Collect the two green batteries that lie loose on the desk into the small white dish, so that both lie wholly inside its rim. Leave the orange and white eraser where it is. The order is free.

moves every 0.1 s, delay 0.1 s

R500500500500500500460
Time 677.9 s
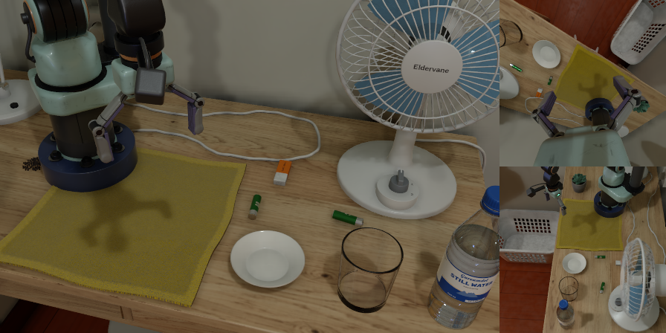C539 R477586361500600500414500449092e444509414

R503504504500501500460
R506509509500503500460
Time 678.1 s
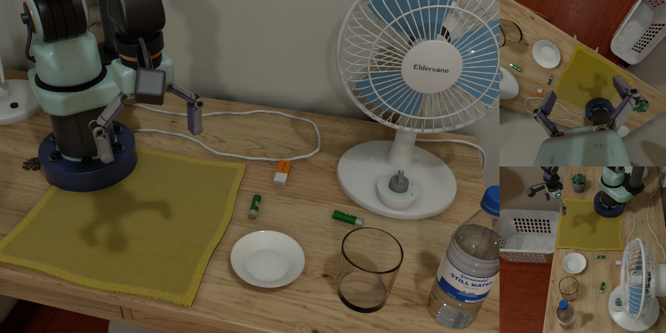C539 R477586361500600500414500449087e444509414

R513519518500506500460
R519528527500510500472
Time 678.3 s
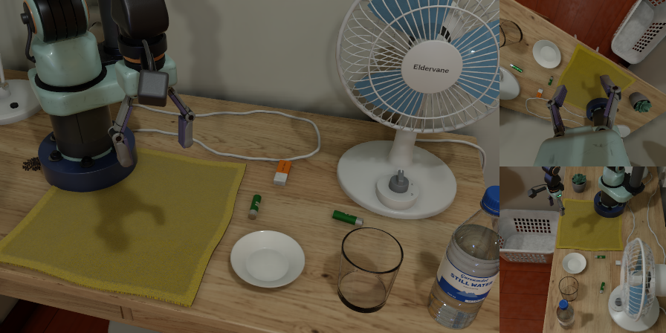C539 R478588362500600500413500450051e444509414

R524537535500514500500
R528544541500517500500
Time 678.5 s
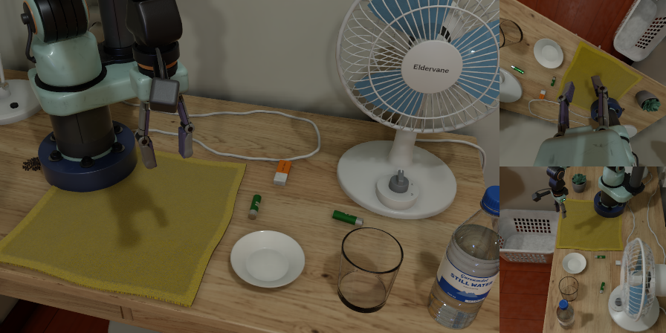C539 R481592366500600500411500455034e445509414

R530548544500520500500
R530550545500522500500
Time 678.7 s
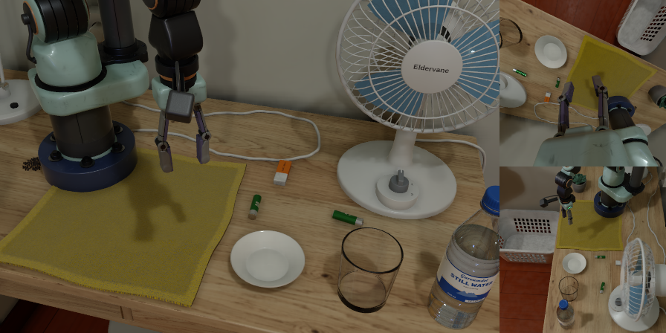C539 R485599372500600500407500463034e447509413

R530550545500524500500
R530551545500524499500
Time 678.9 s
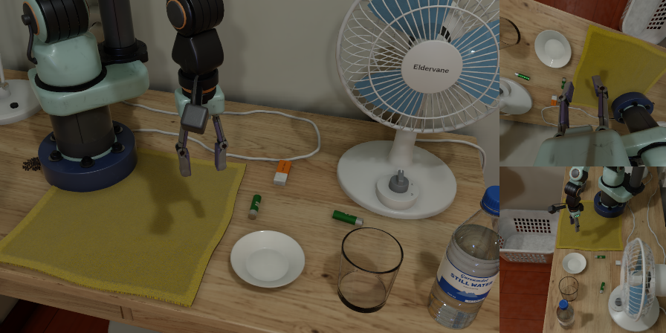C539 R490606379499600500404499474034e450510412

R530551545500524499500
R530552545500523499500
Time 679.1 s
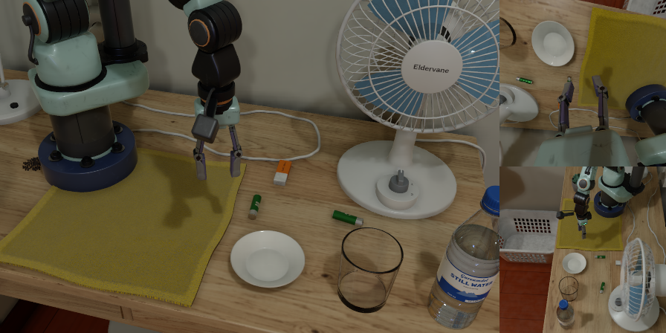C539 R494614386500600500401500486034e455513410

R528550543500521500500
R526547539500518500500
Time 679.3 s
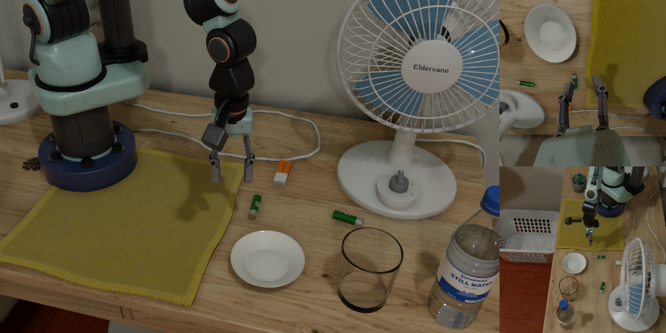C539 R499622392500600500400500498034e460516408

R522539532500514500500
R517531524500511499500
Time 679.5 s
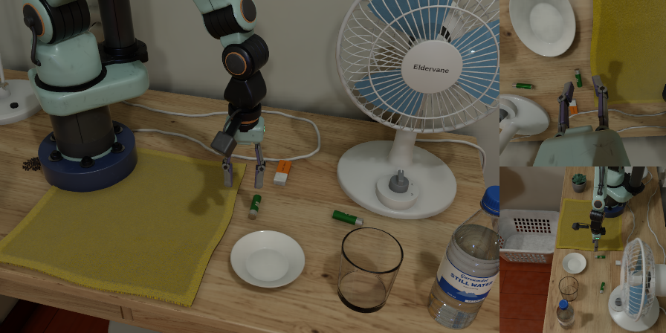C539 R503629398499600500400499508034e467520407

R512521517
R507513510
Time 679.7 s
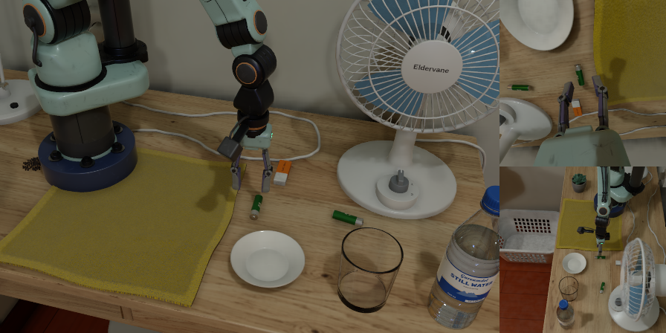C539 R505634402500600500401500513034e472524406

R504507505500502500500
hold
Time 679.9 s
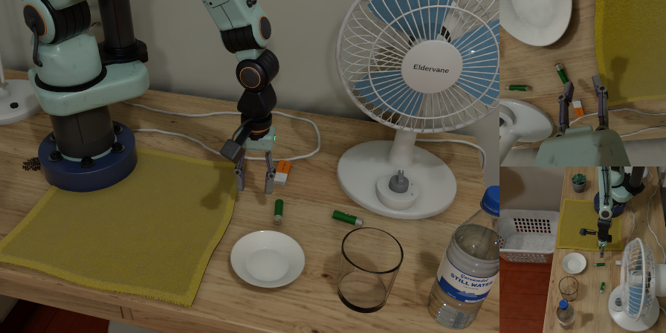C539 R506636403500600500401500515034e474526406

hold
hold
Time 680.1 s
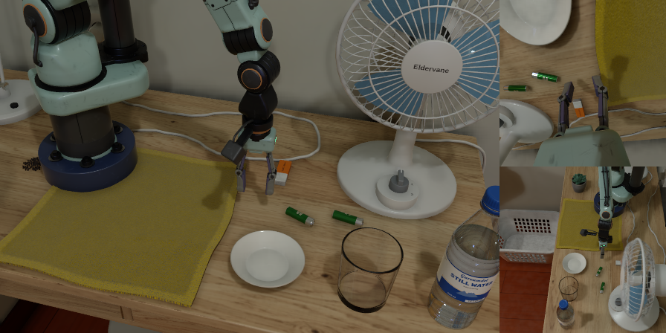C539 R507636404500600500401500516034e475526406

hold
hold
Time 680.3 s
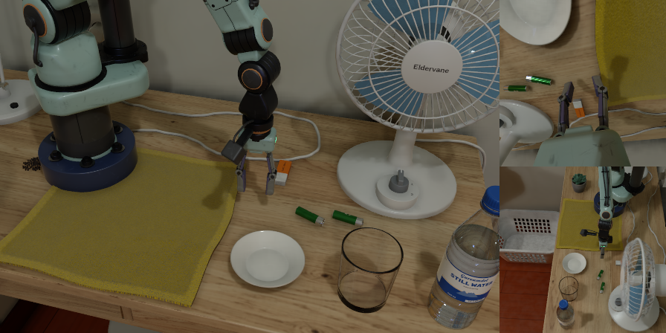C539 R507636404500600500401500516034e475526406

R504500499500495500500
R509500498500490500500
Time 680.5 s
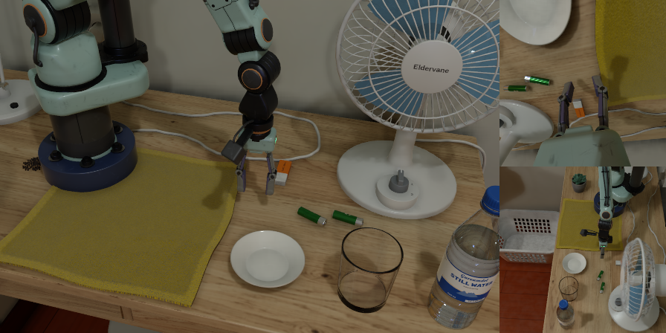C539 R507636404500600500401500516034e475526406

R515500496500481500500
R519500495500475500500
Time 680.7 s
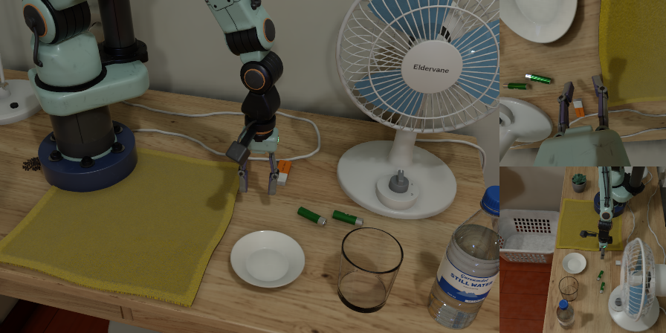C539 R508636403500600500401500511034e475527406

R521499494500469500500
R523499494500465500500
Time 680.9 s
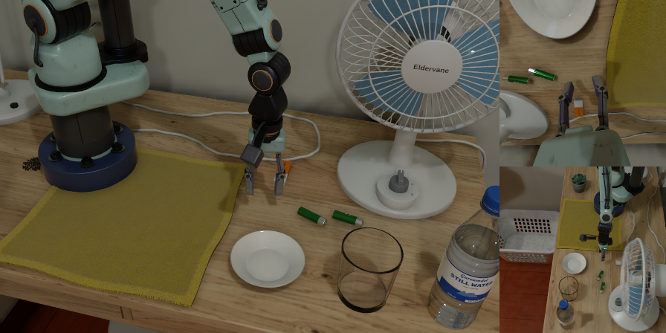C539 R511636403500600500400500497034e476527406

R523499495500462500500
R523500494500462500500
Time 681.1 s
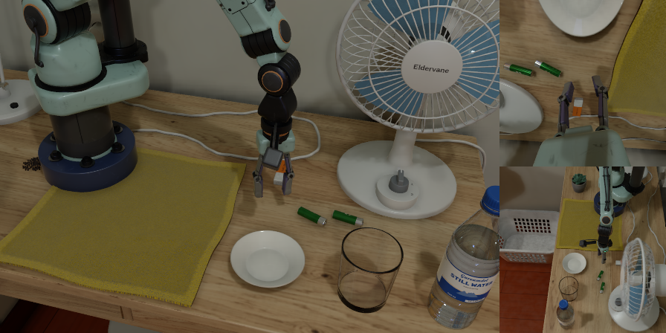C539 R514636402500600500402500479034e478528407

R522500495500461500500
R522500494500462500500
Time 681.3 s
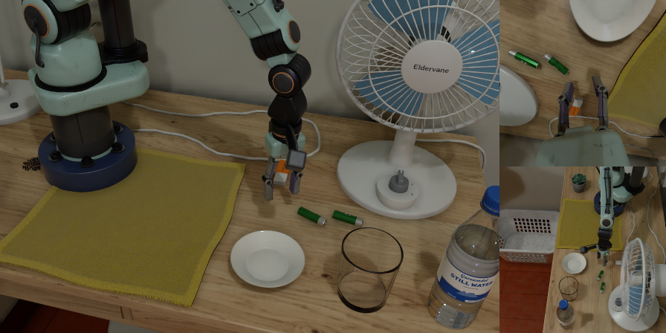C539 R518636401500600500408500460034e479530407

R522500494500464500500
R521501494500468500500
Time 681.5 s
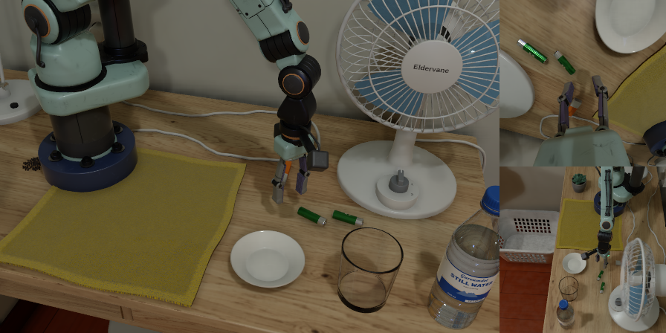C539 R521636400500600500418500442034e481531408

R519501495500474500500
R516501496500480500500
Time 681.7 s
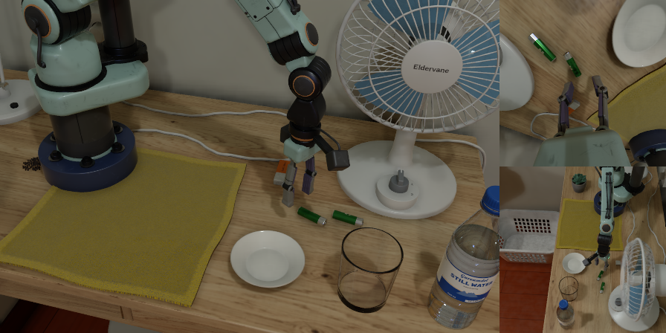C539 R524636399500600500429500429034e483533409

R511500497500487500500
R507500498
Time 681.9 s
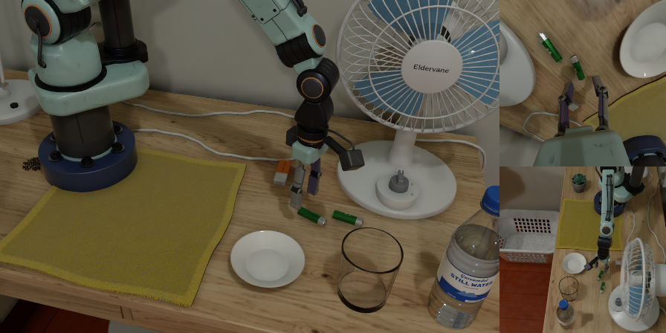C539 R527636398500600500437500422034e484534409

R503500499500496500500
hold
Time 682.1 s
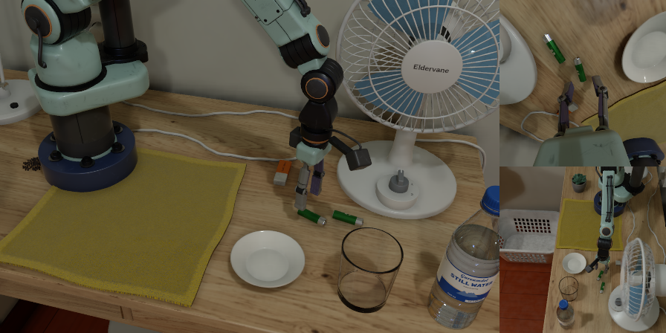C539 R528636398500600500440500420034e485535409

hold
hold
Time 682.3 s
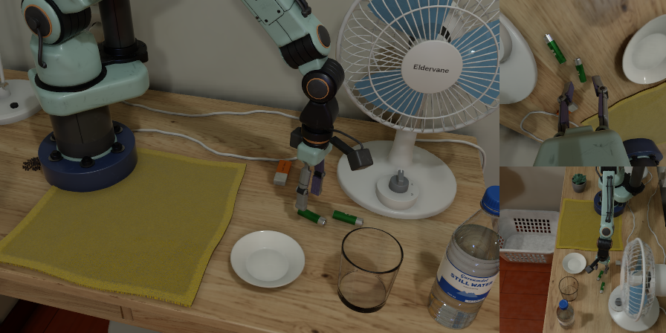C539 R528636398500600500441500419034e485535409

hold
R503507498
R506515497
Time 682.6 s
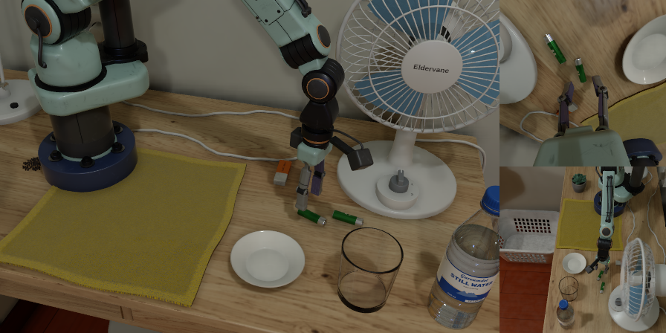C539 R528636398500600500441500419034e485535409

R508522496
R507524497
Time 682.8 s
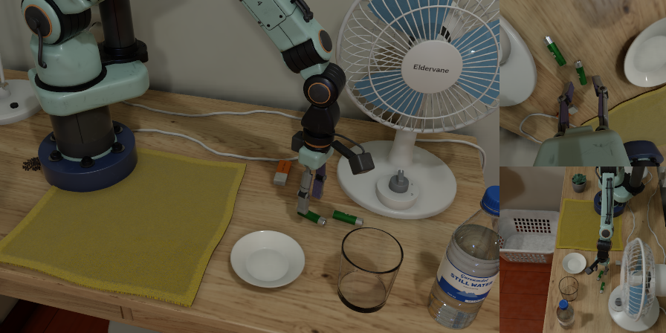C539 R529639398500600500441500419034e486536409

R504520498
R502515499
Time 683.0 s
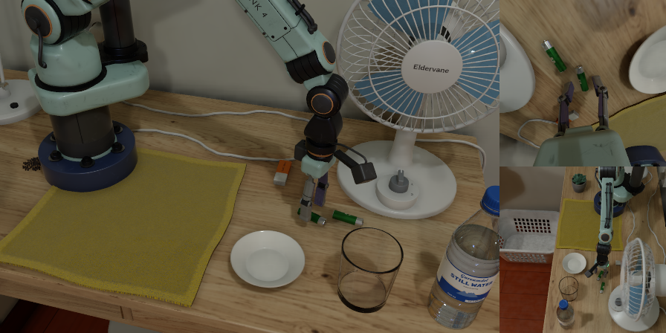C539 R530642397500600500441500419034e488539408

R501509499
hold
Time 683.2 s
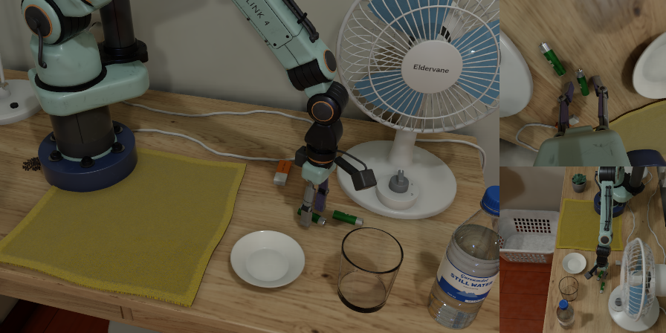C539 R530645397500600500441500419034e489541408

hold
hold
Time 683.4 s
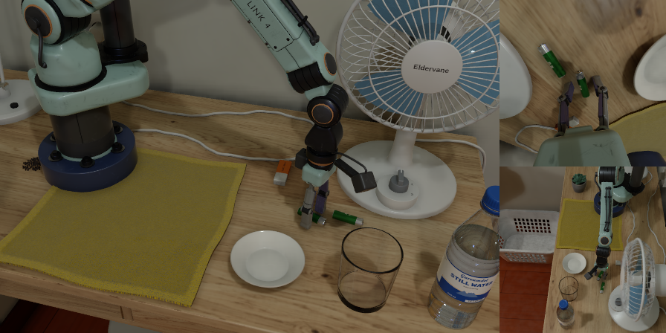C539 R530645397500600500441500419034e489542408

hold
R500500500500500500466
hold
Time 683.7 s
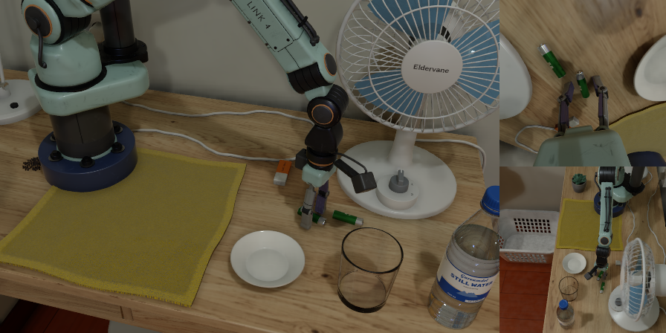C539 R530645397500600500441500419034e489542408

hold
hold
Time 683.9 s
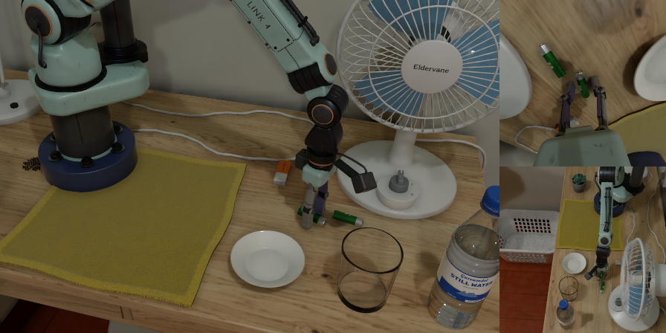C539 R530645397500600500441500419022e489542408

hold
hold
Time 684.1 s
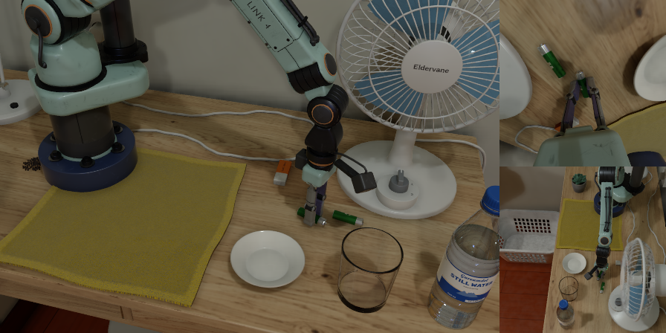C539 R530645397500600500441500419013e489542408

R500495500
R499487500
R494478493501499499500
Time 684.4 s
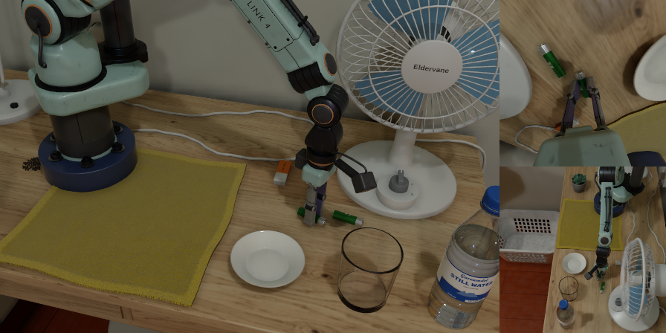C539 R530645397500600500441500419013e489542408

R486471483502497499500
R477470470503495498500
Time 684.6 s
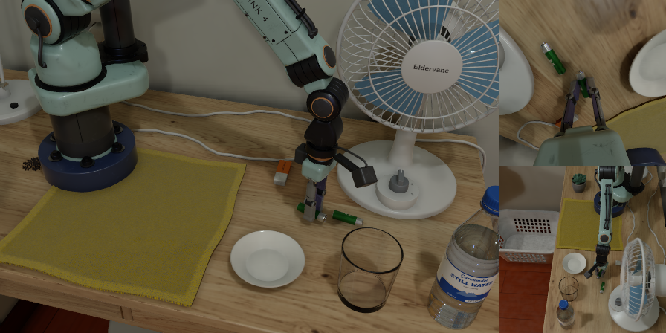C539 R530641396500600500441500419013e488540408

R469471460504493497500
R465480456504493497500
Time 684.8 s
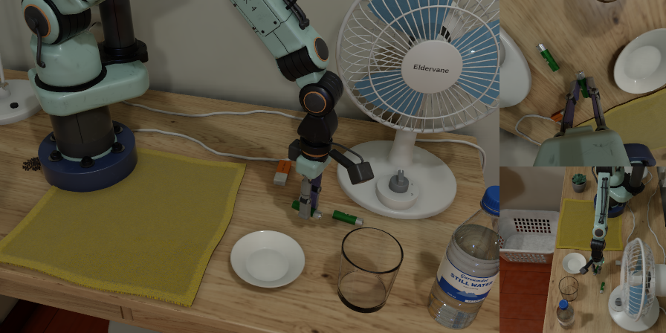C539 R526637392501600502443502418013e485536406

R465492455504493497500
R470502461504494498500
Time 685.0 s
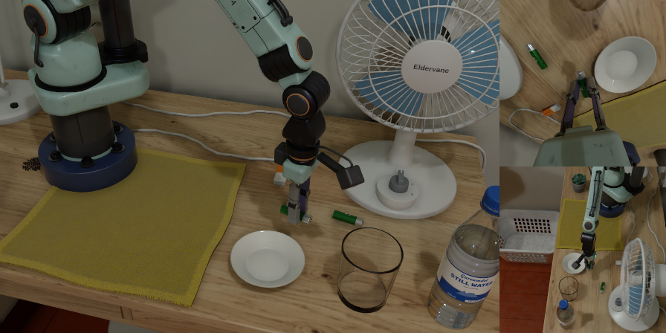C539 R521633385503600504447505416013e480533403

R476508469503495499500
R483509479
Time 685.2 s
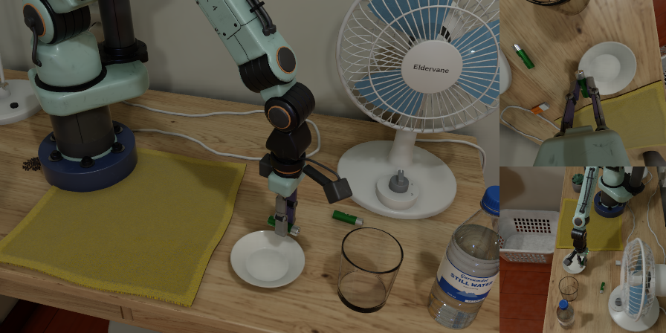C539 R516634379504600506450507414013e477532400

R490507487
R494504493
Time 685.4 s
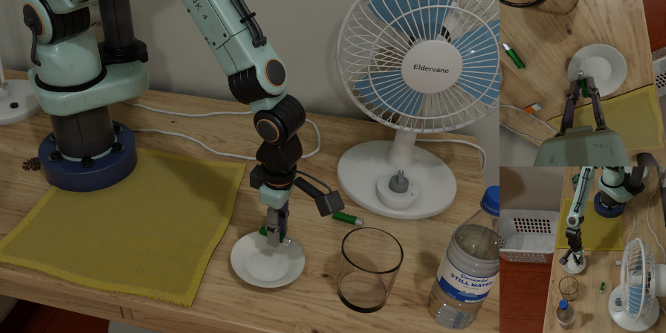C539 R514635376504600507451508413013e476533397

hold
hold
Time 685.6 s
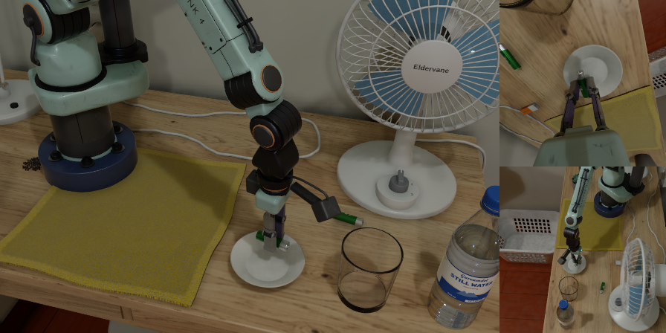C539 R513636374504600507451508413013e476534396

hold
hold
R500506500
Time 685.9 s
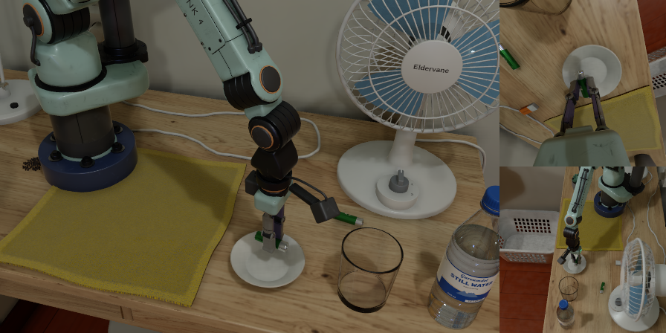C539 R513636374504600507451508413013e476534396

R501512500
R500518500
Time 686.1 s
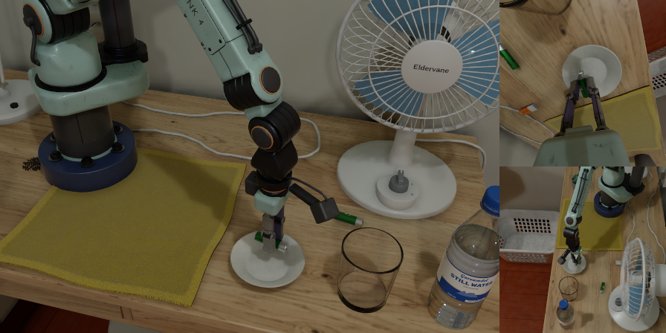C539 R513637374504600507451508413013e476534396

R500519500
R500516500
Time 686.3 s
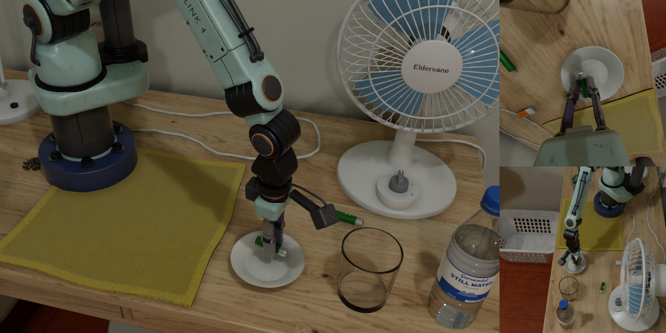C539 R513639374504600508451508413013e477535395

R500511500
R500506500500500499500
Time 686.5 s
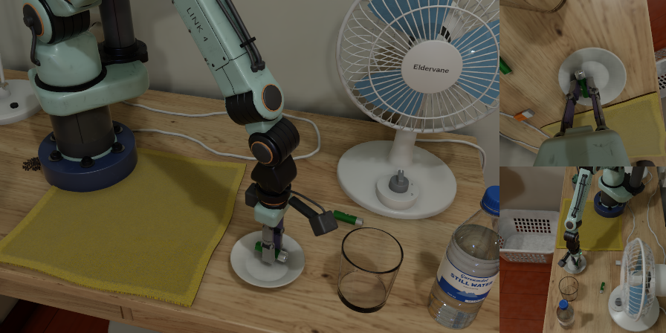C539 R513642374504600508451508413013e478537394

hold
hold
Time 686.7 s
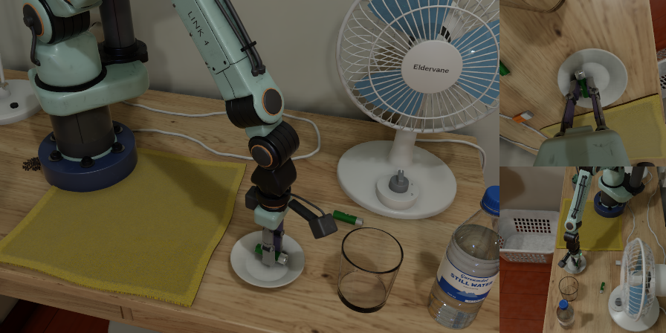C539 R513643374504600507451508413013e478538394

hold
R500500500
hold
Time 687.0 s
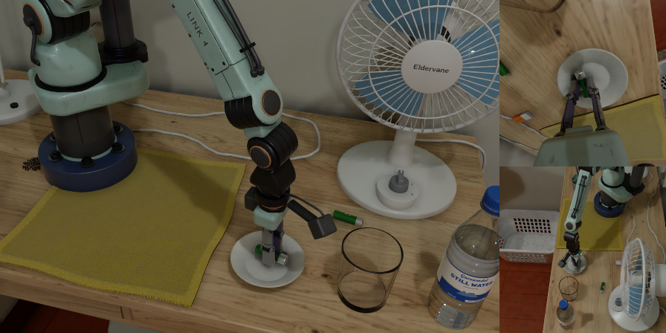C539 R513643374505600507451509413013e478538394

R500500500500500500510
R500500500500500500506
hold
